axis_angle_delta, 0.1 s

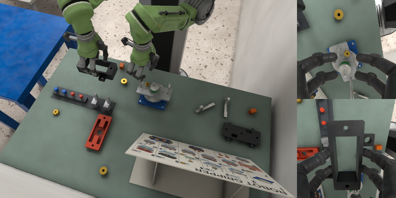R 425 -136 978, 0 0 -100, -100 -2 0, 52, tips 19 -34 146, 18 34 146, -18 34 146, -18 -34 146. L 373 33 936, 0 1 -100, -94 34 0, 30, tips 18 23 131, 18 -23 131, -18 -23 130, -18 23 130. Base. Camera 833 201 1603, -46 -15 -88, -30 95 -1

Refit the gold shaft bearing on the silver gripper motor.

right position: 0.0 0.0 0.1; rotation: -0.33 -0.94 -0.03 0.1; gripper: 3.7; thumb: 0.0 1.4 -0.3; index: -0.1 -1.9 -0.4; middle: -0.1 -2.1 -0.5; ring: -0.1 2.0 -0.5
left position: -0.1 -0.2 -0.1; rotation: -0.76 0.46 0.47 0.4; thumb: 0.0 0.0 0.0; index: 0.0 0.0 0.0; middle: 0.0 0.0 0.0; ring: 0.0 0.1 0.0
base: 0.0 0.0 0.0
